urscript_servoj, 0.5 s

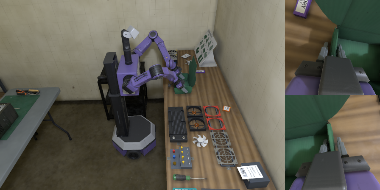R joints 132 18 42 114 -96 -54 117, 554 -81 836, 63 0 -78, 1 -100 0, 30. L joints 132 32 40 119 -100 -56 111, 554 143 835, 62 0 -78, 1 -100 0, 31. Torso joints 611. Base. Camera 301 -1548 1964, -8 78 -62, 100 4 -8
servoj([2.3038, 0.3189, 0.7344, 1.9927, -1.6781, -0.9494, 2.0406]) # right
rq_move(173) # right
servoj([2.3014, 0.5505, 0.6997, 2.0735, -1.7540, -0.9725, 1.9363]) # left
rq_move(172) # left
set_torso([0.611])
set_base([0.000, 0.000, 0.0000])

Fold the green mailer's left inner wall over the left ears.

servoj([2.3088, 0.3194, 0.7337, 1.9964, -1.6965, -0.9518, 2.0565]) # right
servoj([2.3073, 0.5522, 0.7000, 2.0836, -1.7829, -0.9824, 1.9670]) # left
rq_move(173) # left
